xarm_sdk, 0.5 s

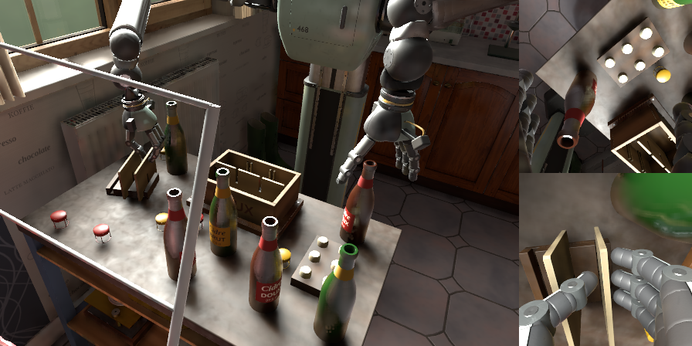R 537 -337 103, -5 12 -99, -38 92 13, 12, tips 0 -17 145, 23 14 147, 0 13 147, -23 14 147. L 541 299 277, 1 0 -100, 72 -70 1, 126, tips 0 76 145, 23 -74 147, 0 -74 147, -23 -74 147. Base. Camera 1217 378 702, -73 -37 -57, -48 87 5
right.set_servo_cartesian([537.2, -336.8, 103.2, 172.8, -0.1, -157.6])
right.set_gripper_position(81)
right.move_thumb(0.0, -16.6, 144.8)
right.move_index(23.0, 14.3, 146.7)
right.move_middle(0.0, 13.1, 147.0)
right.move_ring(-23.0, 14.1, 146.9)
left.set_servo_cartesian([541.5, 298.9, 276.6, 179.6, -0.1, 45.8])
left.set_gripper_position(850)
left.move_thumb(0.0, 75.7, 144.9)
left.move_index(23.0, -74.0, 146.6)
left.move_middle(0.0, -74.0, 146.6)
left.move_ring(-23.0, -74.0, 146.6)
base.move(0.0, 0.0, 0.0)

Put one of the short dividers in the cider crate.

right.set_servo_cartesian([536.8, -336.9, 100.1, 172.8, 0.0, -157.5])
right.set_gripper_position(0)
right.move_thumb(0.0, -13.9, 145.0)
right.move_index(23.0, 5.0, 146.8)
right.move_middle(0.0, 7.7, 146.3)
right.move_ring(-23.0, 4.5, 146.9)
left.set_servo_cartesian([541.3, 299.0, 276.7, 179.6, -0.1, 45.8])
base.move(0.1, -0.2, 0.0)
